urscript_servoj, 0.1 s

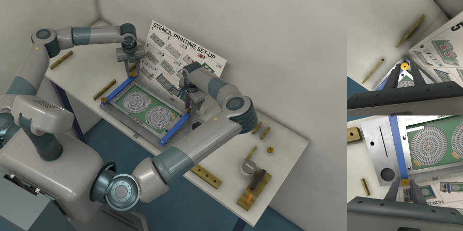R joints 109 33 -122 98 -76 67 88, 630 -200 68, 0 0 -100, 50 87 0, 36. L joints 91 26 -94 80 -89 87 -86, 697 146 68, 0 1 -100, 64 -77 -1, 36. Torso joints 682. Base. Camera -203 -545 1339, 50 26 -83, 46 -89 0
servoj([1.8973, 0.5747, -2.1221, 1.7077, -1.3324, 1.1774, 1.5333]) # right
rq_move(183) # right
servoj([1.5877, 0.4547, -1.6455, 1.4026, -1.5507, 1.5099, -1.4998]) # left
rq_move(184) # left
set_torso([0.682])
set_base([0.000, 0.000, 0.0000])

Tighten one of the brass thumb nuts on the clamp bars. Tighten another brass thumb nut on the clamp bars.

servoj([1.8617, 0.5899, -2.0647, 1.7060, -1.3629, 1.2200, 0.9232]) # right
servoj([1.5878, 0.4542, -1.6461, 1.3982, -1.5456, 1.5105, -0.8846]) # left
set_base([0.000, 0.000, 0.0003])
